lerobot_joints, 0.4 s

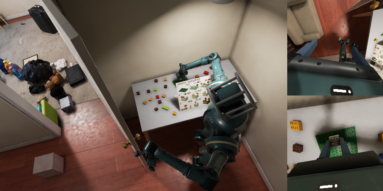R joints 85 84 -120 85 -104 49 -111, 375 -603 61, 14 -23 -96, -85 -52 0, 30. L joints -22 133 35 84 129 -98 19, 431 367 491, 0 0 -100, 0 -100 0, 110. Torso joints 428. Base. Camera 271 639 1625, 23 -52 -82, -97 -21 -14
{"right_j1.pos": 85.2, "right_j2.pos": 84.0, "right_j3.pos": -119.6, "right_j4.pos": 84.7, "right_j5.pos": -104.4, "right_j6.pos": 49.0, "right_j7.pos": -111.0, "right_grip.pos": 28, "left_j1.pos": -21.7, "left_j2.pos": 133.4, "left_j3.pos": 34.7, "left_j4.pos": 84.2, "left_j5.pos": 129.3, "left_j6.pos": -98.4, "left_j7.pos": 18.6, "left_grip.pos": 100, "t1.pos": 428.3, "forward.pos": 0.0, "left.pos": 0.0, "turn_left.pos": 0.0}

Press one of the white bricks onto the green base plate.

{"right_j1.pos": 83.9, "right_j2.pos": 83.1, "right_j3.pos": -120.1, "right_j4.pos": 84.0, "right_j5.pos": -104.3, "right_j6.pos": 47.3, "right_j7.pos": -110.5, "right_grip.pos": 0, "left_j1.pos": -21.6, "left_j2.pos": 133.4, "left_j3.pos": 34.7, "left_j4.pos": 84.2, "left_j5.pos": 129.3, "left_j6.pos": -98.4, "left_j7.pos": 18.6, "left_grip.pos": 100, "t1.pos": 428.4, "forward.pos": -0.1, "left.pos": 0.1, "turn_left.pos": 0.0}
